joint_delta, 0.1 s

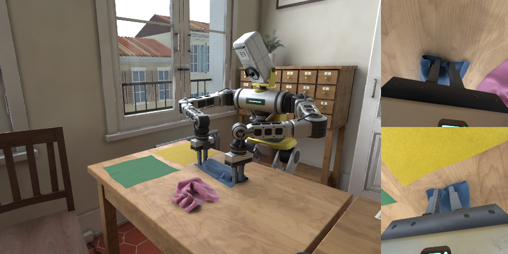R joints 82 25 -92 91 83 -85 -12, 457 -72 753, 0 0 -100, -98 19 0, 22. L joints 80 35 -88 86 82 -86 -50, 497 167 755, 0 0 -100, 98 -19 0, 22. Torso joints 275. Base. Camera 1269 690 1210, -67 -70 -24, -72 69 -1

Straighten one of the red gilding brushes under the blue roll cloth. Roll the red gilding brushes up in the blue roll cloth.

R497500498503497502503495 L498504499505499501501495 B500500500
